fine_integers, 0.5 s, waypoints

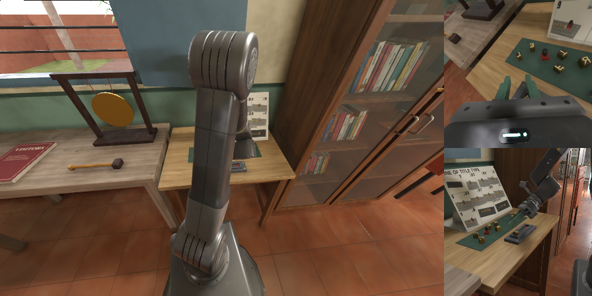R 441 -101 78, 58 54 -62, 49 -83 -26, 31. Camera -88 -22 619, 72 -18 -67, -25 -97 0
44127,-10143,7786,-24246,-5075,-10359,3140

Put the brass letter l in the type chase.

47186,-6444,7852,-28692,-156,-11712,3140
